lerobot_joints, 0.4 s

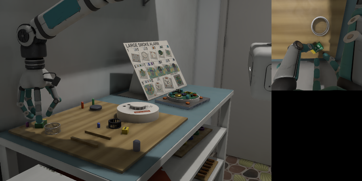R joints -4 74 42 0 63 -21, 790 46 57, 0 0 -100, 91 42 -1, 39, tips 0 -28 147, 113 -37 129, 16 22 147, -16 22 146, -111 -36 131. Torso joints 753. Base. Camera 187 655 326, 38 -90 -23, -92 -39 0
{"j1.pos": -3.6, "j2.pos": 74.5, "j3.pos": 42.2, "j4.pos": -0.1, "j5.pos": 63.5, "j6.pos": -21.5, "grip.pos": 25, "thumb_x.pos": 0.0, "thumb_y.pos": -27.6, "thumb_z.pos": 146.7, "index_x.pos": 113.0, "index_y.pos": -36.9, "index_z.pos": 128.9, "middle_x.pos": 16.2, "middle_y.pos": 21.9, "middle_z.pos": 146.5, "ring_x.pos": -16.2, "ring_y.pos": 22.5, "ring_z.pos": 146.5, "little_x.pos": -111.3, "little_y.pos": -36.2, "little_z.pos": 130.7, "t1.pos": 753.2, "forward.pos": 0.0, "left.pos": 0.0, "turn_left.pos": 0.0}

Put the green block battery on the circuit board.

{"j1.pos": -3.6, "j2.pos": 75.0, "j3.pos": 41.7, "j4.pos": 0.1, "j5.pos": 63.1, "j6.pos": -21.6, "grip.pos": 24, "thumb_x.pos": 0.0, "thumb_y.pos": -28.0, "thumb_z.pos": 146.9, "index_x.pos": 113.2, "index_y.pos": -37.1, "index_z.pos": 128.8, "middle_x.pos": 15.4, "middle_y.pos": 22.0, "middle_z.pos": 145.9, "ring_x.pos": -16.2, "ring_y.pos": 22.6, "ring_z.pos": 146.4, "little_x.pos": -113.2, "little_y.pos": -36.7, "little_z.pos": 128.8, "t1.pos": 753.2, "forward.pos": -0.1, "left.pos": 0.0, "turn_left.pos": 0.0}
